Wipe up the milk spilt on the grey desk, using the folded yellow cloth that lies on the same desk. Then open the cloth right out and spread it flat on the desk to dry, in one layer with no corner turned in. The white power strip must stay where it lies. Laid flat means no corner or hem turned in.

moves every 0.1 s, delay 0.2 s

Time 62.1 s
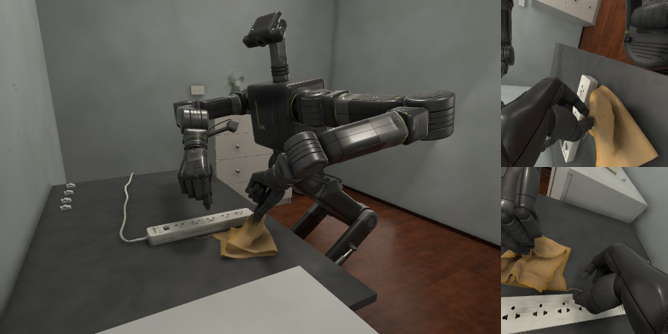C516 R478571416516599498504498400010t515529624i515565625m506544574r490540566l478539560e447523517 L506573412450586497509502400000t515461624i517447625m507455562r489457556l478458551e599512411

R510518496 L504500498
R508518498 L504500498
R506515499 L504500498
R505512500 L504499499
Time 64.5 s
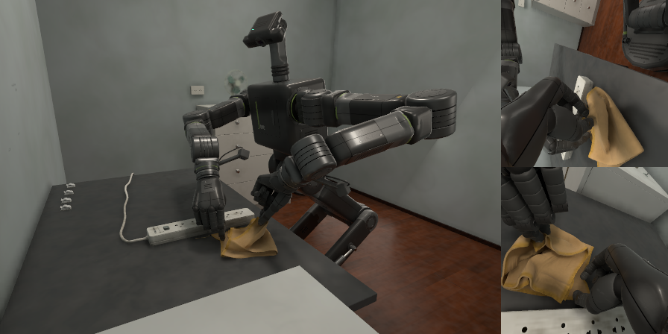C516 R484585413516599499506498400011t515528624i515565625m506544574r490540566l478539560e454531514 L508574410450587497509502400000t515461624i517447625m507455562r489457556l478458551e600511411

hold
R500499501499500501500t500503500i500498500
R500500501t500505500i501495500
hold
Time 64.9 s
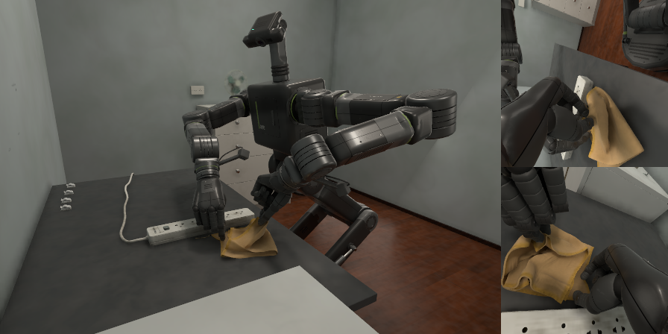C516 R484585413516599499506498400011t515529624i515565625m506544574r490540566l478539560e453531514 L508574410450587497509502400000t515461624i517447625m507455562r489457556l478458551e600511411

Rt500506500i501495500
R500501501t500506500i500495500
Rt499506499i500495500
Rt499503499i500495500
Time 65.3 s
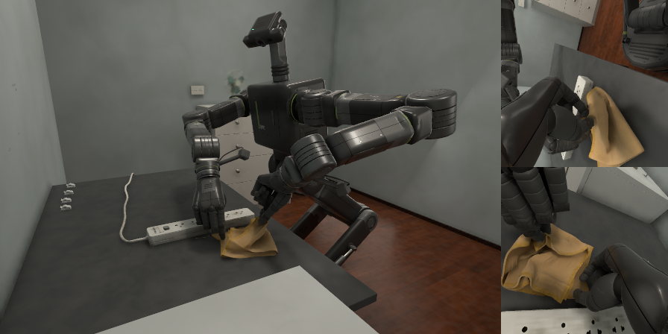C516 R484585413515599498506497400004t516532625i516559626m506544574r490540566l478539560e453531514 L508574410450586497509502400000t515461624i517447625m507455562r489457556l478458551e600511411

Ri500495500
Ri501495500
Ri501494499
Ri501494499
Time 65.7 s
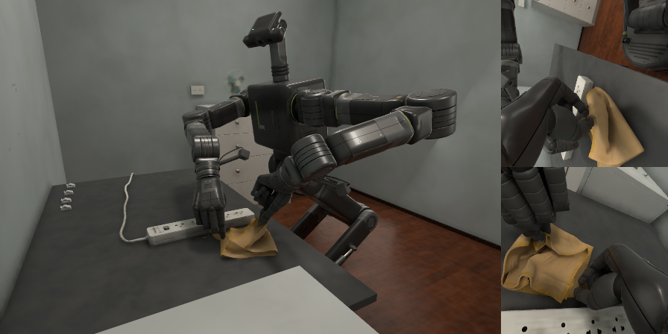C516 R484585413515599498506497400000t516534625i516554626m506544574r490540566l478539560e453531514 L508574410450586497509502400000t515461624i517447625m507455562r489457556l478458551e600511411

Rt500508498i501493498
Rt502519493i503485493m500500497r500500498l501500498
Rt503528488i505477487r500500497l501500497
Rt503528487i505475486m500500497r500500497
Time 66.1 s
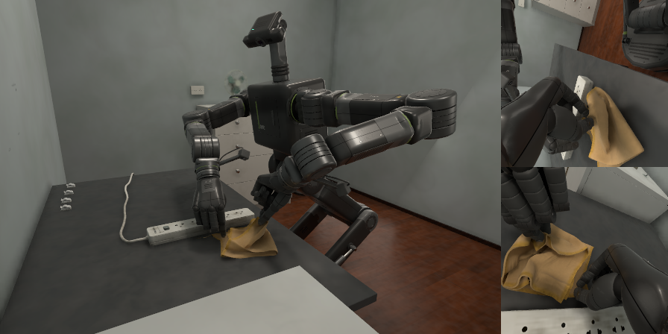C516 R484586413515599498506497400000t516536624i517547624m506544574r490540566l479539559e453531514 L508574410450587497509502400000t515461624i517447625m507455562r489457556l478458551e600511411

Ri505476486m500500497r500500497l501500497
Rm500500497r500500497
R500501501t504527488m500500497r500500497l500500498
Rm500500497r500500497l500500498
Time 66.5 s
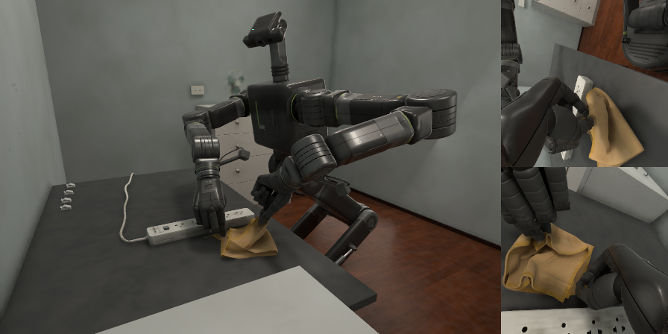C516 R484586413515599498506497400000t515538623i518546624m506544569r490540562l479539555e453531514 L508574410450586497509502400000t515461624i517447625m507455562r489457556l478458551e600511411

Rm500500497r500501497l500500498
Ri505475486m500500497l500501498
Rm500500497r500501498l500501498
Rt504528488m500501498r500501498
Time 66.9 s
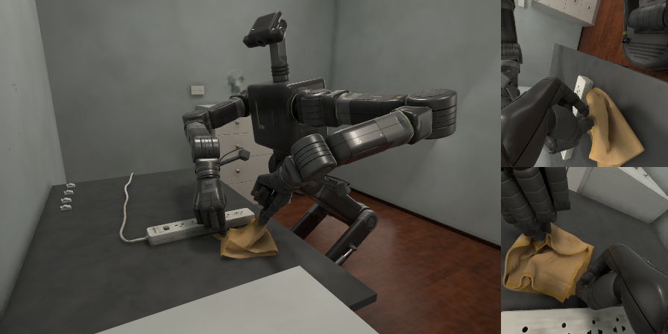C516 R484586413515599498506497400000t515538623i518546624m506544566r490540558l479540553e453531514 L508574410450586497509502400000t515461624i517447625m507455562r489457556l478458551e600511411

Rt504530487i506474484m500501498l500501499
Rr499501499l500501499
R500501501i506473484r499502499l500501499
hold
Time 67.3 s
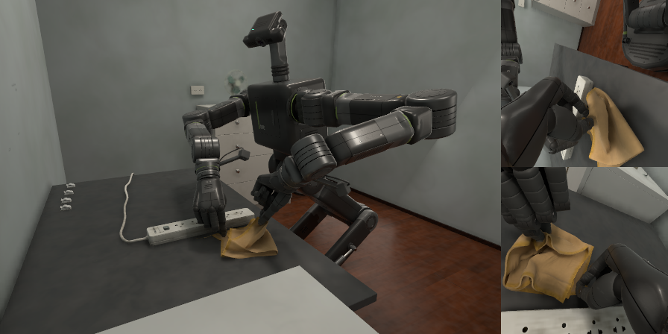C516 R484586413516599498506497400000t514538624i517546624m506545563r490541556l478541551e453531514 L508574410450586497509502400000t515461624i517447625m507455562r489457556l478458551e600511411

R499499501
R497495501
R495488501t505530486
R494481502
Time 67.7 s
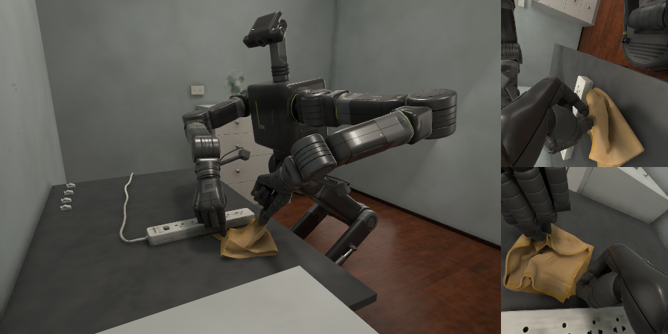C516 R484585413515599498506497400000t514539624i517546624m506545563r490543556l478542551e453531514 L508574410450586497509502400000t515461624i517447625m507455562r489457556l478458551e600512411

R494478502
R494477502
R495480501
R496484502500500501500t504516494i503488494m500501499r500501499
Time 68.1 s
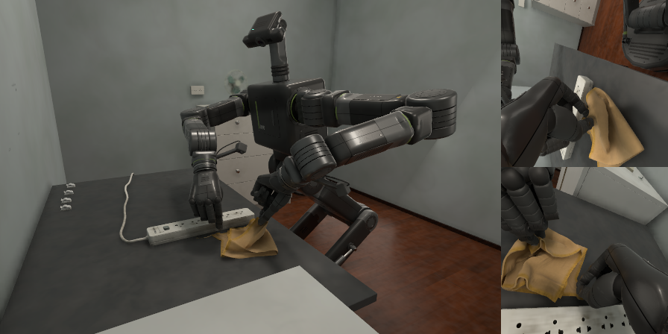C516 R481579413515599498506497400000t513539624i517546624m506545563r490543556l478542551e451527515 L508574410450587497509502400000t515461624i517447625m507455562r489457556l478458551e600511411

R498489501t503511496i502494497m500501497r500501498l500501498
Rt502508497i501497498
R500498501t501502499i501500500m501500500r500501500l500501500
R500499502m500499504r500499503l501499503
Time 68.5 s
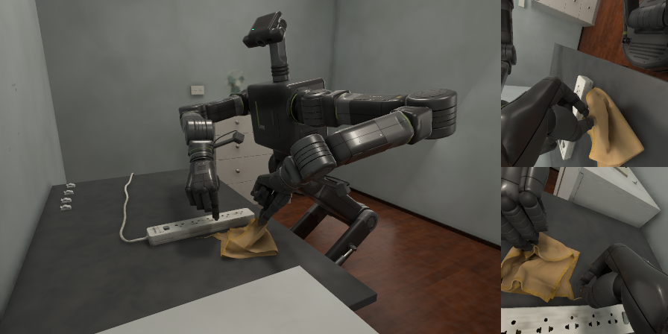C516 R480573413515599498506497400000t514540623i518549625m506546560r490544554l478543549e450524515 L508574410450587497509502400000t515461624i517447625m507455562r489457556l478458551e600511411

Rm500498505r500498504l501498504
R501499502i501498499m500499505r500499502l500499501
R505499503t501498500i500503501m500499504r500499502l500500501
R510500504500500501500t500491500i499513501m500500506l501497503
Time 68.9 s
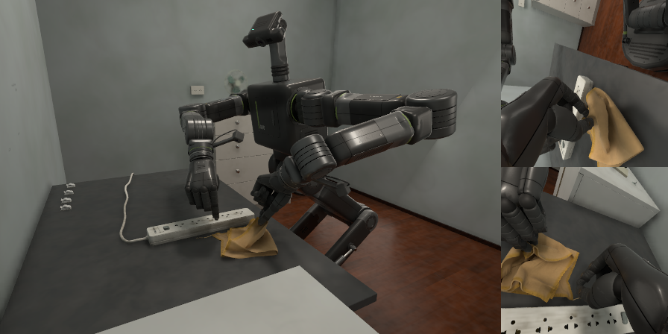C516 R480573413515599498506497400000t514539623i518550625m506544564r490542557l478541552e450525515 L508574410450587497509502400000t515461624i517447625m507455562r489457556l478458551e600511411

R516501506500500503500t500486500i497519501m500499507r500500505l501499504
R520502507500500504500i498515500m500500506r500499504l500499503
R521503508500500504500t500494501l500500502
R519505507i499502500r500500502l500500502
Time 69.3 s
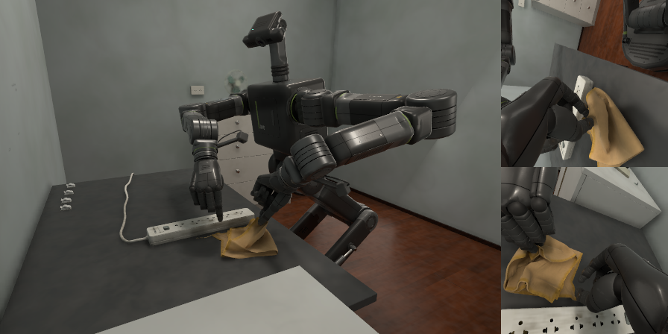C516 R484574415512599498506498400010t514528624i516565626m507543572r490542561l478539555e450523514 L508574410450587497509502400000t515461624i517447625m507455562r489457556l478458551e600511411

R514509506500499502500r500500502
R510512504t501501500r500500502l501500502
R506511503499500500500r500500502
R504508502r500500502
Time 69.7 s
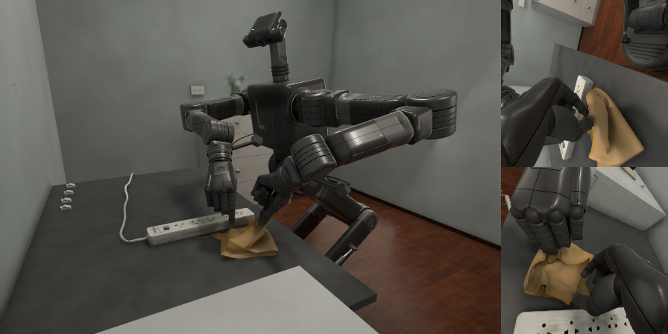C516 R491577417509600499507498400016t514525624i515569626m507544574r490541564l478540558e452524514 L508574410450587497509502400000t515461624i517447625m507455562r489457556l478458551e600511411

R501503502i500499499r500499501l500500501
hold
R500499501
hold
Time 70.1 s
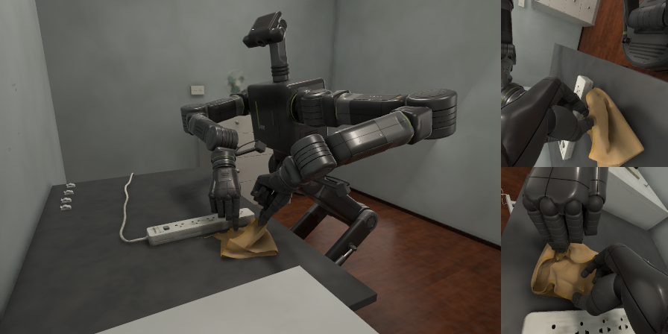C516 R492580417509600498506497400015t515525624i515568626m507544574r490540566l479539559e452525514 L508574410450587497509502400000t515461624i517447625m507455562r489457556l478458551e600511411

hold
R500500501
R499502500501500498500
R499503499501500497500
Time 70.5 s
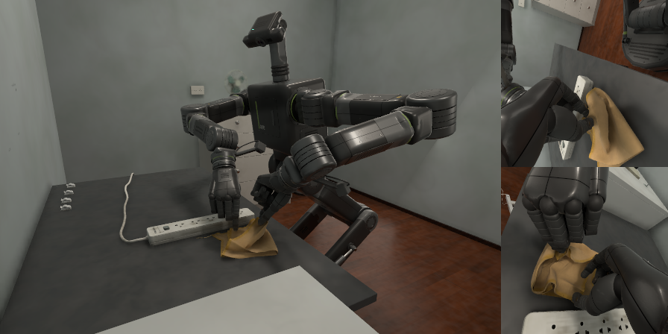C516 R492580417509600498506497400015t515525624i515568625m507544574r490540566l479539559e452525514 L508574410450587497509502400000t515461624i517447625m507455562r489457556l478458551e600511411

R499504498500500497500
R499504499500500498500
R499504499500500498500
R500504500
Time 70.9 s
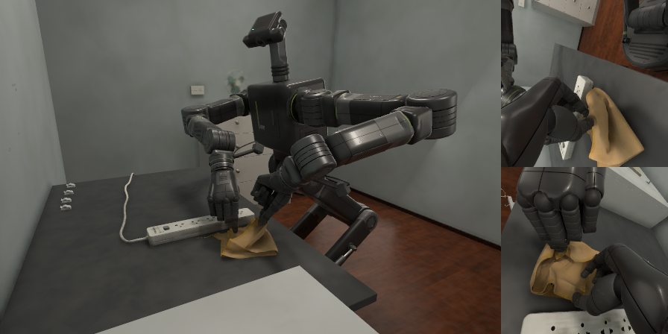C516 R492582416513599499507498400015t515525624i515568625m507544574r490540566l479539559e452528514 L508574410450587497509502400000t515461624i517447625m507455562r489457556l478458551e600511411

R501504501
R500504501
R500505501
R500505501t500501500
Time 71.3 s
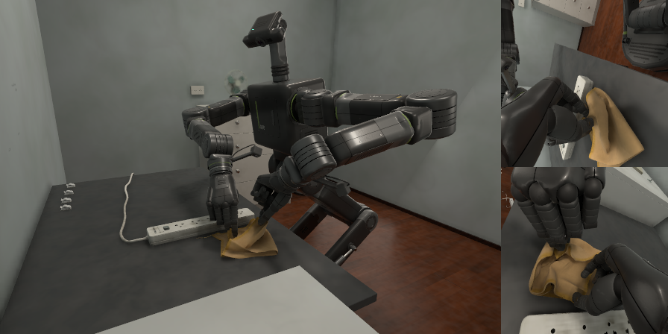C516 R491585416514599499507498400015t515526624i515568625m507544574r490540566l479539559e453529513 L508574410450587497509502400000t515461624i517447625m507455562r489457556l478458551e600511411

R500498501t500505499i500496499m500500499r500500499l500500499
Rt501510498i501491498m500500497r500500497l501500497
R500499501t501511498i501490498
Ri501493498m500500497r500500497l501501497
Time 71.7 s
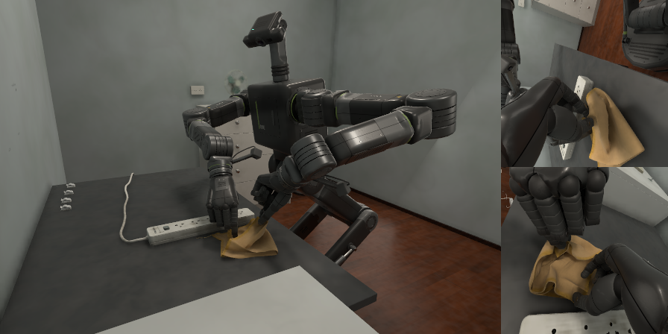C516 R491585416514599499506498400012t515528624i516566625m507544573r490540565l478539559e453529513 L508574410450586497509502400000t515461624i517447625m507455562r489457556l478458551e600511411

Rt500506499i500495499m500500497r500500497
Rm500500497r500500497l500500498
Rt500501500i500499500m500500497r500500497l500500498
Ri500500501m500500497r500500497l500500498
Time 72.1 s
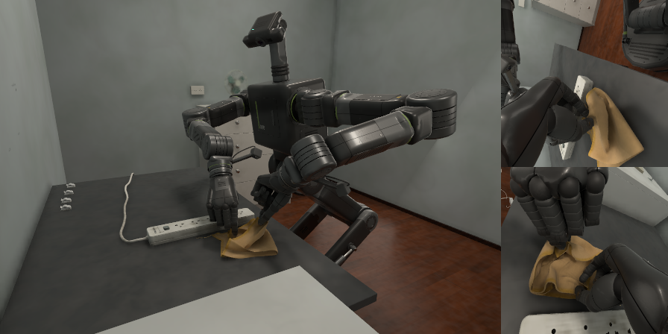C516 R491585416514599499506498400000t516538622i516557623m507544569r490540561l479540555e453529513 L508574410450587497509502400000t515461624i517447625m507455562r489457556l478458551e600511411

Rt500499501m500500497r500501498l500501498
Rt500508498i501492498m500500499l500501500
Rt501518493i503482492m500500499r499502500l500501500
Rt502519492i504482492m500501499r499502499l500501499
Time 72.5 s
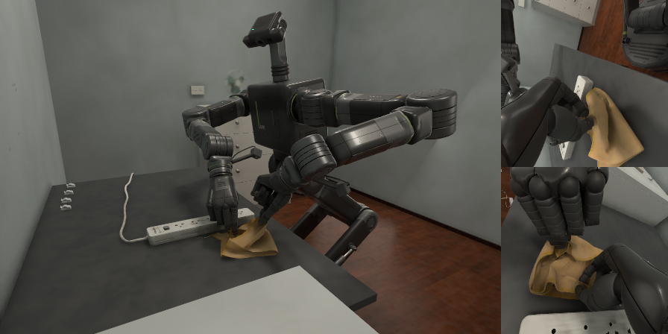C516 R491585416514599499506498400000t516538623i516557624m507544566r490540558l479541553e453529513 L508574410450587497509502400000t515461624i517447625m507455562r489457556l478458551e600511411

Rt502516493i503484493m500501498
Rt501514495i499486494r500501498
Rt501510496i493492496l500500499
Rt504507498i498491497m500500499
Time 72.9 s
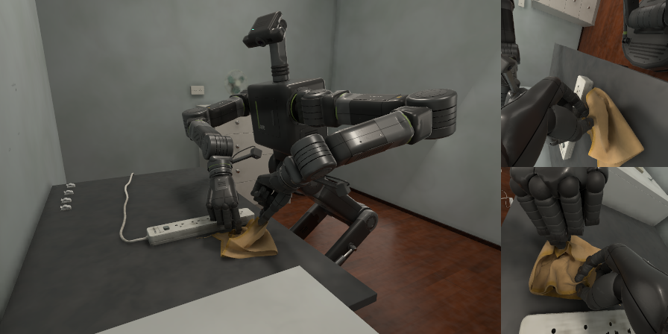C516 R491585416514599499506498400000t514542621i522553623m507545564r490542557l478542552e453529513 L508574410450587497509502400000t515461624i517447625m507455562r489457556l478458551e600511411

Rt505504499i500494498
Rt505502500i500496499
Rt505501501i500498500
R500496501t505499501i499500500m500500501r500500501l501500501
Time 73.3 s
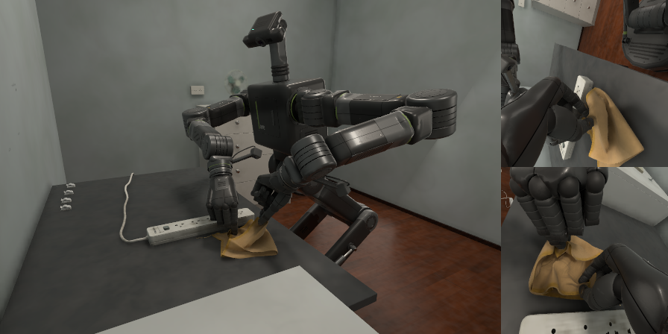C516 R491585416514599499506498400000t511541622i517555624m507545563r490543556l478542551e453529513 L508574410450587497509502400000t515461624i517447625m507455562r489457556l478458551e600511411

R500494501t503499501m500499503r500499502l501499502
R500494502i500501500m500499504r500499503l501499503
R501496502t501499501m499499505r500499504l501499503
Rm499500504l500499503
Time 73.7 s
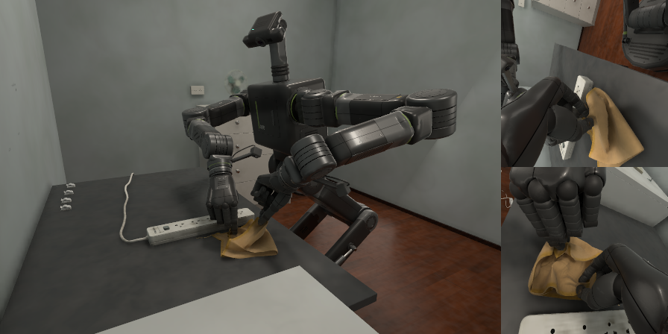C516 R491584416514599499507498400000t514539623i516556624m507544565r490542558l479541553e453528514 L508574410450587497509502400000t515461624i517447625m507455562r489457556l478458551e600511411

Ri500501500m500500504r500499503l500499503
R500499501t500499500i500501501m500500503r500499503
hold
Rt500497500i499502500m500500502r500500502l501499502
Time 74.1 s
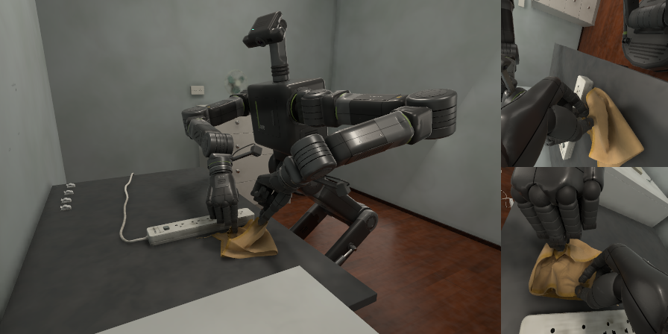C516 R491583416514599499506498400000t515538624i516557625m506544570r490541562l478540556e453528514 L508574410450587497509502400000t515461624i517447625m507455562r489457556l478458551e600511411

Rt500504500i500497500m500500503r500500503l500500503
Rt500504500i500496500l500500502
hold
Rt500504500i501495500
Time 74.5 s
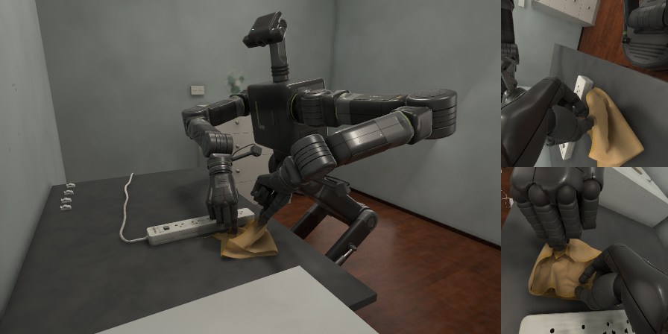C516 R491583416514599499506498400000t515539624i516556626m506543574r490540566l478539559e453528514 L508574410450587497509502400000t515461624i517447625m507455562r489457556l478458551e600511411

Rt500505500i501494499
Rt500506500i501493499
Rt500507499i501492498
Rt501511496i502487496m500500499r500500499
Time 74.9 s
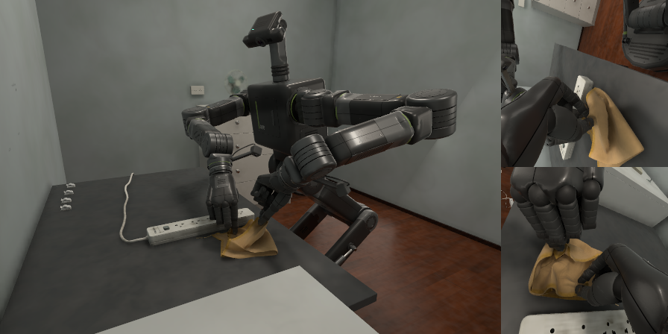C516 R491583416514599499506498400000t515540626i516555627m506543574r490540566l478539559e453528514 L508574410450587497509502400000t515461624i517447625m507455562r489457556l478458551e600511411

Rt502523490i504477490m500500497r500500497l501500497
Rt504533484i507467483
Rt504534484m500500497r500500497
Rm500500497r500500497l501500498
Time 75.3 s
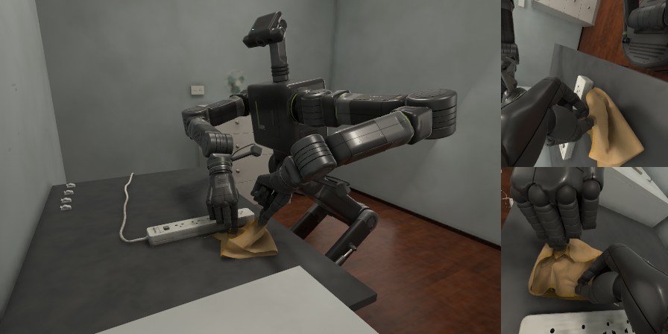C516 R491583416514599499506498400000t515540625i517553626m506543572r490540564l479539558e453528514 L508574410450587497509502400000t515461624i517447625m507455562r489457556l478458551e600511411

R500497501m500500497r500500497l501500498
R499494502m500500497r500500497l500500498
R498489502m500500497r500500497l500500498
R496484503m500500497l500500498
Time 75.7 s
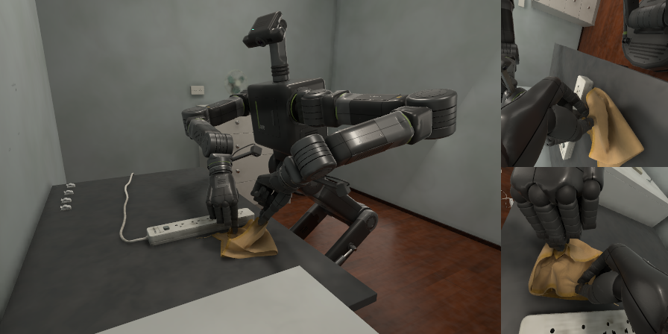C516 R491583416514599499506498400000t515540625i516553626m506544568r490540560l479539555e453528514 L508574410450587497509502400000t515461624i517447625m507455562r489457556l478458551e600511411

R496481503m500500497r500501498l500501498
R495480503r500501498
R496482503m500501498l500501499
R497485503r499501499l500501499
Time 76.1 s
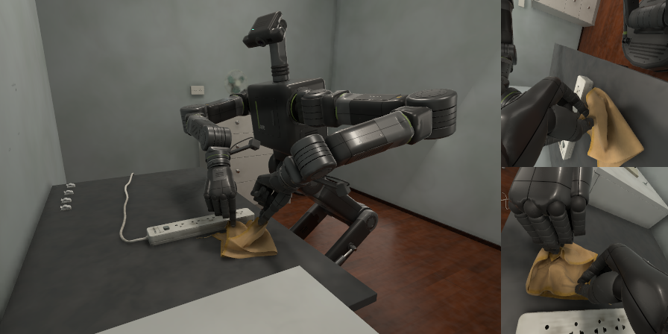C516 R490577416514599499506498400000t515540625i516553626m506544565r490540558l479540553e451524514 L508574410450587497509502400000t515461624i517447625m507455562r489457556l478458551e600511411

R498490503m500501499
R499494502r500501499l500501499
Rr500502499
R500498501
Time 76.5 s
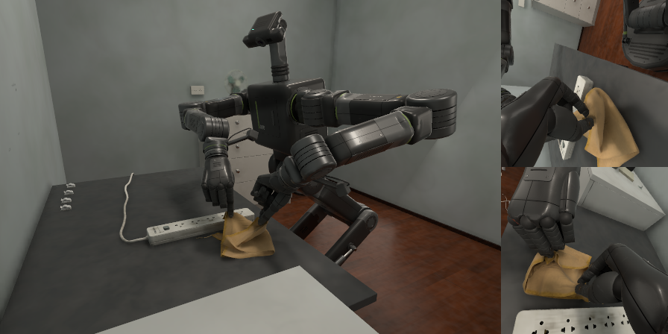C516 R488572417514599499506498400000t515540625i516553626m506545563r490541557l478541551e449522515 L508574410450587497509502400000t515461624i517447625m507455562r489457556l478458551e600511411

hold
L500498501
R500491503501501501500 L502491497
R500480506501502501500 L503482493500499499500
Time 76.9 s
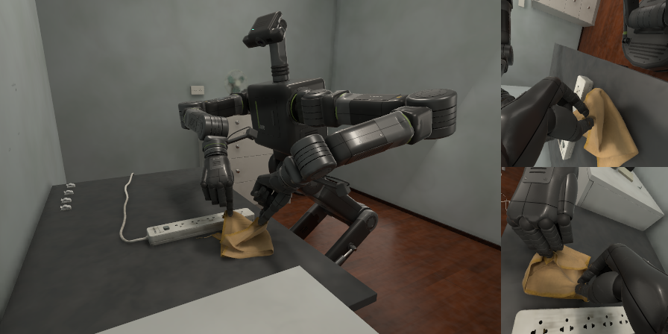C516 R488572417514599499506498400000t515540625i516553626m506545563r490543556l478542551e449522515 L508574410450587497509502400000t515461624i517447625m507455562r489457556l478458551e600511411

R501467508501503502500 L505470486500498498500
R500459511501504502500 L506463483501498496500
R500453512502505502500 L507458480501498496500
R499452512502505502500e500458503 L506456480500498496500
